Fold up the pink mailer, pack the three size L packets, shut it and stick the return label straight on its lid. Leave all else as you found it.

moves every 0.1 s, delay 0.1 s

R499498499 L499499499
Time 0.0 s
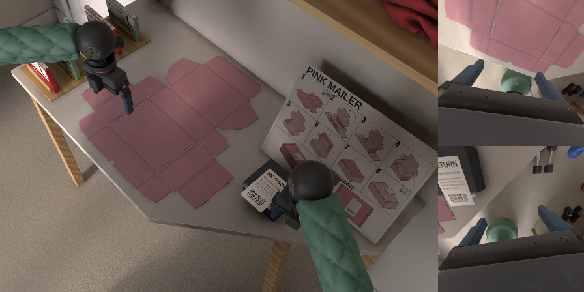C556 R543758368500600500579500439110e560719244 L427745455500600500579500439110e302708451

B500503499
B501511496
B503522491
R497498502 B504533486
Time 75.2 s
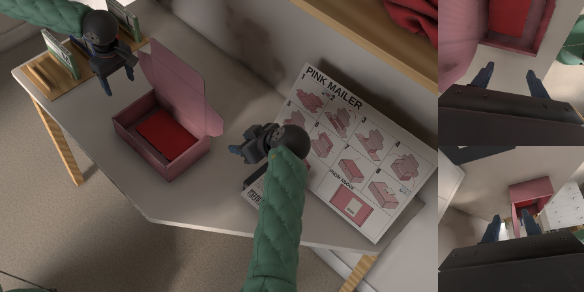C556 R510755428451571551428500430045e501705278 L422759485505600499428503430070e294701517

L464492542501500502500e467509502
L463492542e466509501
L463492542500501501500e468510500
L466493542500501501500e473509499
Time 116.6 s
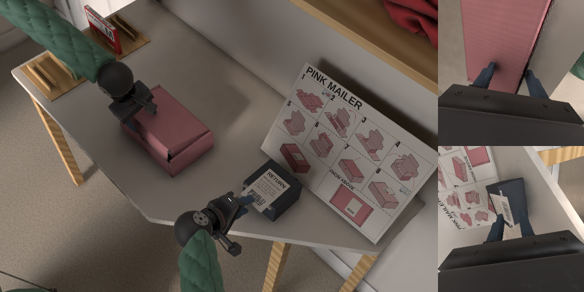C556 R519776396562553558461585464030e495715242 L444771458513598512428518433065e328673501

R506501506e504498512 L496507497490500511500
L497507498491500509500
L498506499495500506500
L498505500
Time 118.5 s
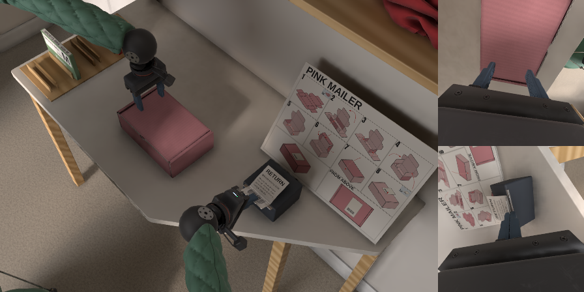C556 R520773397562552558462585464000e494713242 L450765475501600501427501432065e329679503

R491468498 L505494515501500499500
R485464500
R475469510
R465479521e508480532
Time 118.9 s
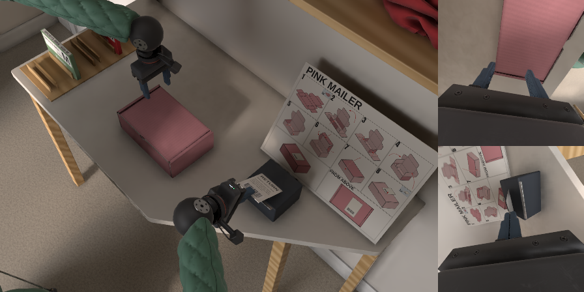C556 R516760397562553558462585464000e493708243 L452763480502600502427503432065e329679503

R460487528e510477542 L499500502
R458491530
R459493530
R458493532e509483554
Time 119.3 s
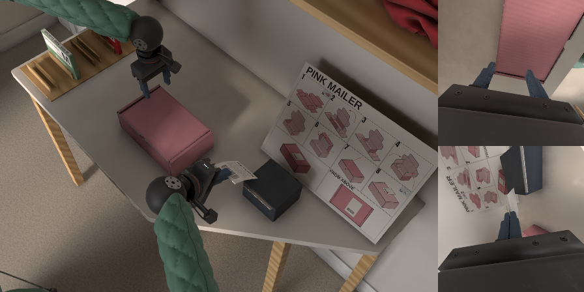C556 R499755409562553558461585464000e497700260 L453764481502600502427503432065e330679503

R459494534e507482558
R461495536e505484561
R465498538e504488561
R467500539e501491562
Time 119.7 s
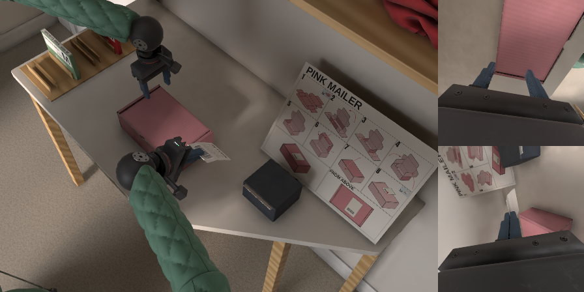C556 R482754423562553558462585464000e498691284 L453763481502600502427503432065e330679503

R468501540e499494562
R468500541e496496563
R469501541e494497561
R469501541e492499560
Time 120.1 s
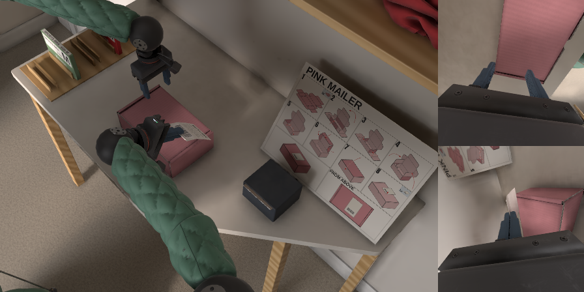C556 R469755441562553558461585464000e496688310 L452763481502600502427503432065e330679503

R473501536e492501551
R478500529e492503543
R487499516
R495499505
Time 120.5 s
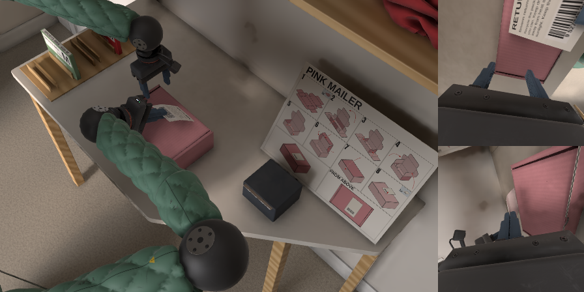C556 R459756455562553558461585464000e493687324 L452763481502600502427503432065e330679503

hold
hold
hold
R499498499500501500500
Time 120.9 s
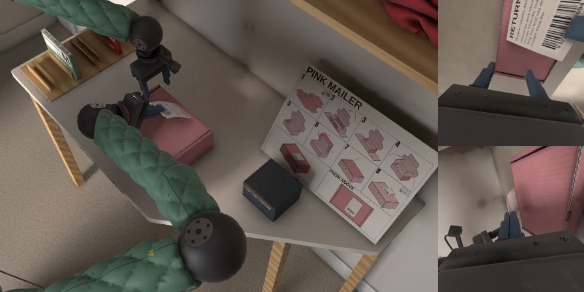C556 R458756456562553558462585464000e493687327 L452763481502600502427503432065e330679503

L499498499
L498498498
hold
hold
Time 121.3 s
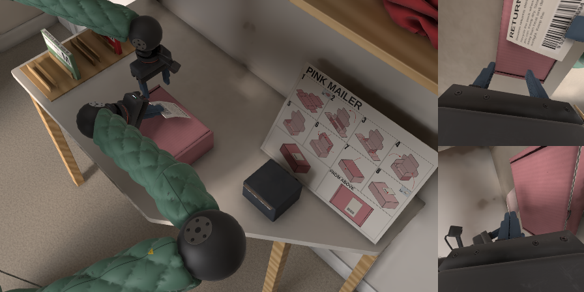C556 R458756456562553557461585464000e493687327 L452763481502600502427503432065e329679503

hold
R499507498 L500499499500500500460
R498515496 L502499497500500500460
R494521493 L510498488500500500460
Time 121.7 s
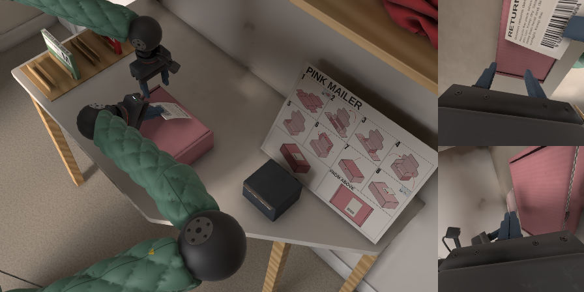C556 R458759456563553557461585464000e493689328 L452763481502600502427503432037e330679503

R490524490e503516508 L519499477500500500475
R489523489e502515509 L526503469e538504487
R491519490e503514508 L528509466e542505484
R493514493e503512506 L524514472
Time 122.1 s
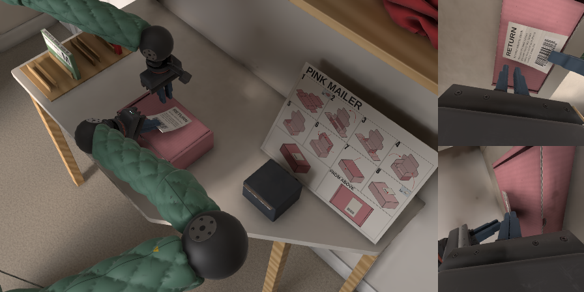C556 R454769452563553557461585464000e494693330 L463765469502600502427502432012e342679498

R495510495 L517519480
R497504498 L508520489
L502517496
L499513499
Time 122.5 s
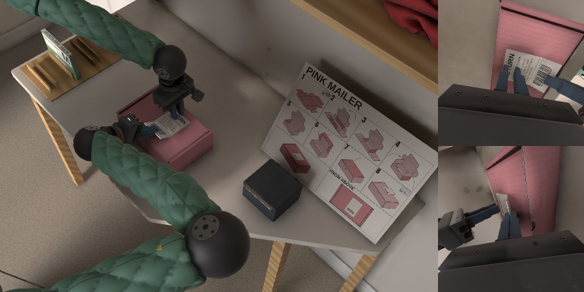C556 R453772451562553557461585464000e494695331 L467774464502600502427502432012e349682497

L498510499
hold
L499502500
hold
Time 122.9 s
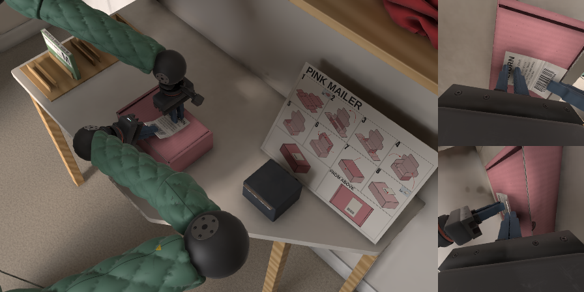C556 R453772451562553557461585464000e494695331 L467776464502600502427503432012e350684497

hold
R499499499500500500514
hold
hold
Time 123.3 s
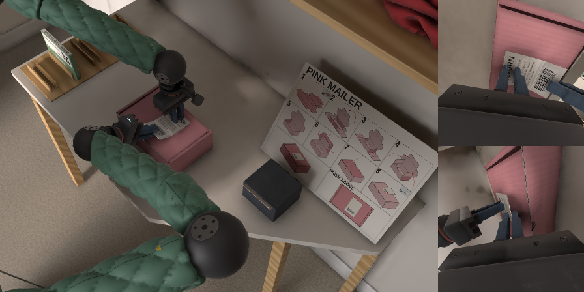C556 R452772451562553557461585464014e495695331 L467776464502600502427503432012e350684497

hold
R494495494
R484488484
R485480473499500502500e500490484 L498497499
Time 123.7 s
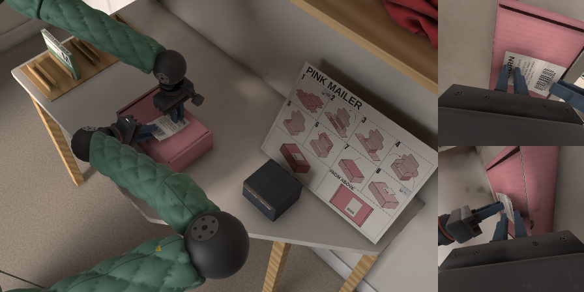C556 R450770448562553557461585464014e494694330 L467776464502600502427503432012e350684497

R497475464496500504500e504485463 L496489497e502498498
R512474459494500506500e507487446 L490486491e498495498
R523474457494500507500e507492435 L482491482e495496500
R530477460494500506500e506498432 L482502483e498502502
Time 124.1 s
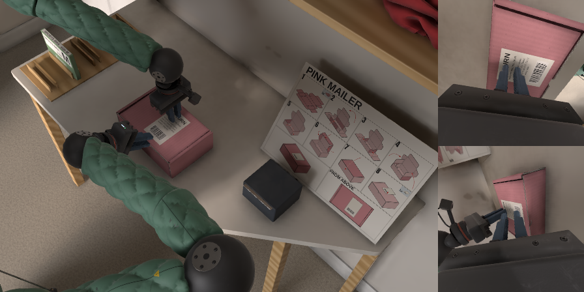C556 R453760431558562553455579458014e496687309 L463773460502600502427503432012e347680497

R535480463495500505500e504503434 L489509491
R538482465496501504500e502506437 L496511497
R538483466497501503500e500509439 L499507499
R535484468498500503500e497510445 L498497498
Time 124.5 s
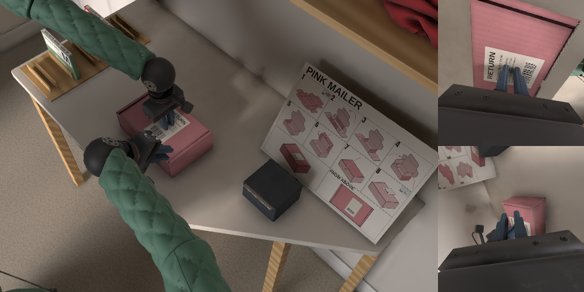C556 R470752416554568549450573454014e497688280 L461776458502600502427503432012e346681497

R531485471498500502500 L495489497
R522488479498500501500 L490486492
R509494492 L481492485
L481502485e498500501
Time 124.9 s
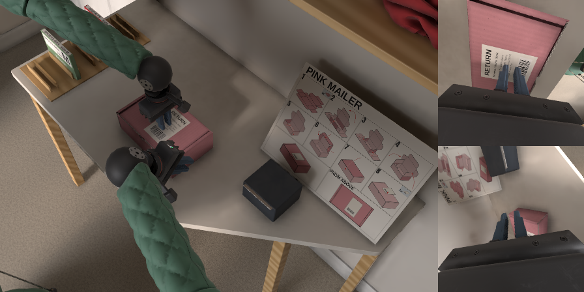C556 R479748407552570548448571452014e495691265 L457773454502600502427503432012e343679498

L488510492e504504500
L495511497
R499499499 L499507499
L499502499
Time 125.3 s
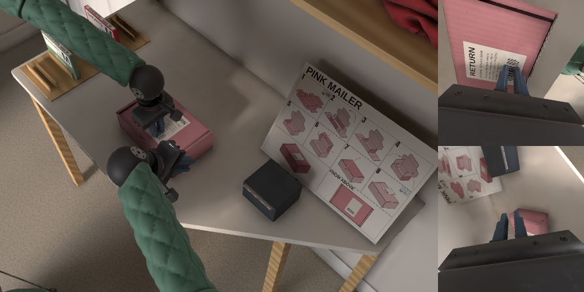C556 R480748407552571548448571452014e495691265 L454777451502600502427503432012e343679498

hold
hold
R505498489497500503540 L498487499500500500540
R512497476495500506540 L496472502500500500540e495494499
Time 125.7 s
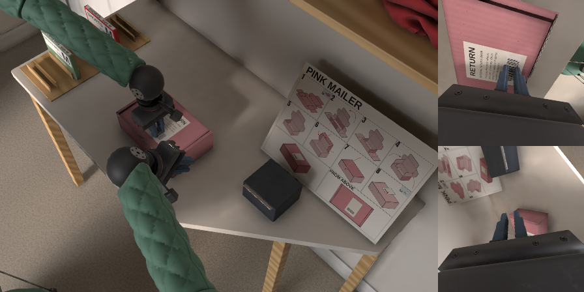C556 R480748407552571547448570452014e495691265 L454776451502600502427503432012e343679498

R517494466493500509540e493508466 L487464510500500500539e482491503
R519494462491500510540e492509466 L476467521e471494509
R520494462490500510540e492511468 L467475529e464499513
R520495463491500510531e493513471 L464483533e462503514
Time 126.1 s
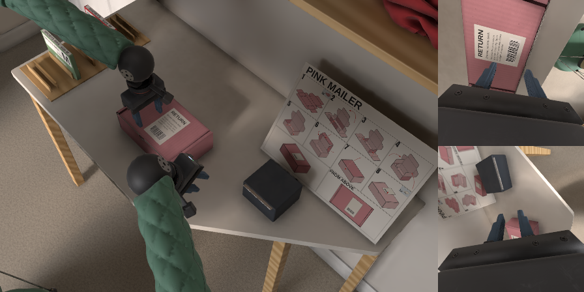C556 R489747390540583537439555443050e491696246 L445762459502600502427503432059e329674501

R519496466492500509500e493512475 L463485536499500501500e460505514
R515497471493500507500 L463485535e460506512
R508497484496501504500 L464485533e461507511
R502498494 L463484533e461508510
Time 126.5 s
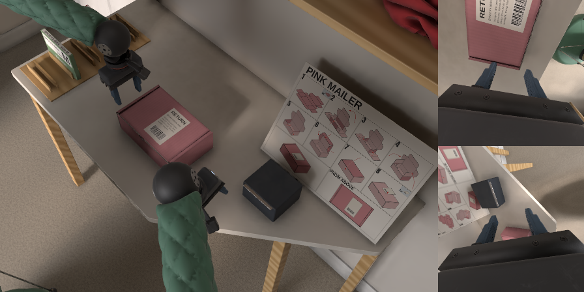C556 R496746378531590530433543439059e488700237 L430756474502600501427502432059e309675506

R499498500499500500500 L462485534e461508508
L462485534499500501500e462508506
L463485534e464509505
L464485533500500501500e465510504
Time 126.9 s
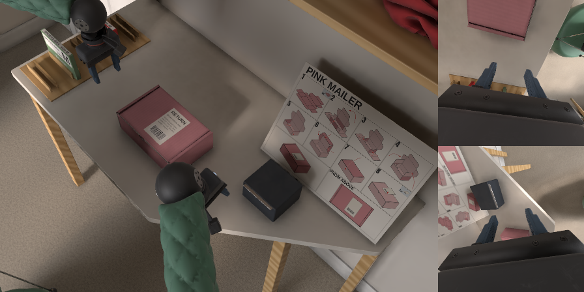C556 R496746378531591529433542439059e488700237 L414750488501600500427501432059e289678508

L467486530e470510503
L471488525500500501500e475509502
L483492515
R499499499
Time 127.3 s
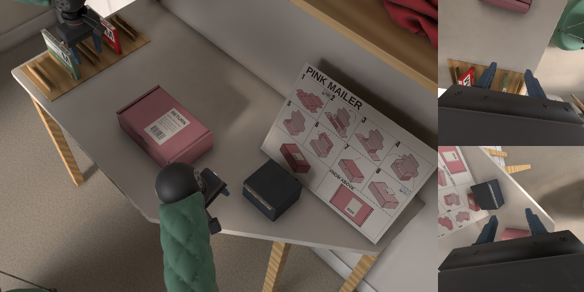C556 R496746378531591529433542439059e488700237 L403746498500600500426500432059e276682509

L499499500
hold
hold
hold
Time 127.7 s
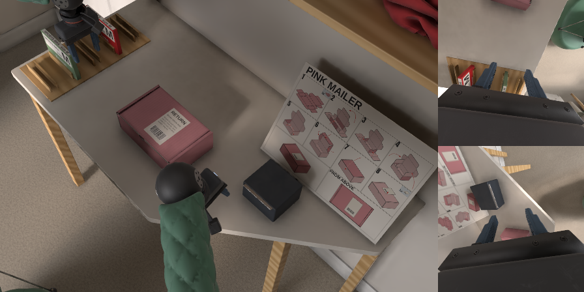C556 R496746378531591529433542439059e488700237 L402746499500600500426500432059e276682509

hold
R499498499
hold
hold
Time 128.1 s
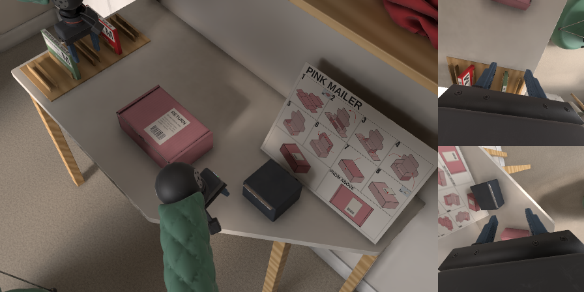C556 R496746378531591529433542439059e488700237 L402746499500600500426500432059e276682509

hold
hold
hold
hold
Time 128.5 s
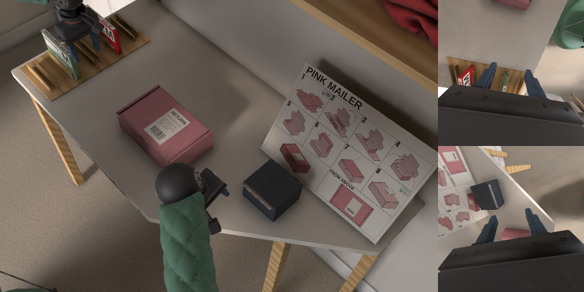C556 R496746378531591529433542439059e488700236 L402746499500600500426500432059e276682509

done
